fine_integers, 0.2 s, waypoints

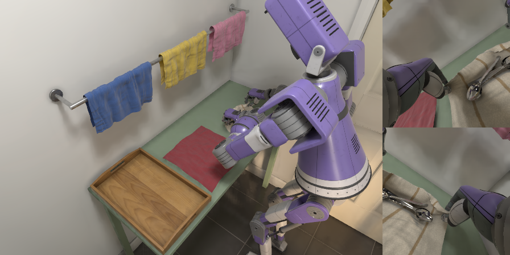R 431 -290 42, 37 0 -93, 93 -1 37, 0, tips 16 40 122, 17 55 123, 7 45 63, -10 43 56. L 432 -78 42, 38 0 -93, -93 1 -38, 0, tips 16 -40 123, 16 -55 124, 7 -45 63, -10 -44 56. Base. Camera -116 832 972, 49 -55 -68, -76 -65 -2
43052,-29026,4158,20220,20022,3857,0,1596,4027,12244,1676,5474,12347,660,4490,6314,-993,4330,5571,43174,-7780,4198,-20011,20204,-3923,0,1584,-4046,12279,1647,-5462,12355,670,-4514,6289,-1008,-4351,5611,0,0,0

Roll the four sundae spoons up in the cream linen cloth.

42764,-28984,4288,19974,19757,4346,0,1665,4761,11996,1802,4674,12045,655,4488,6301,-988,4267,5648,42891,-7749,4331,-19722,19904,-4412,57,1684,-4934,11967,1753,-4639,12037,664,-4505,6353,-1006,-4354,5604,-3,-1,0
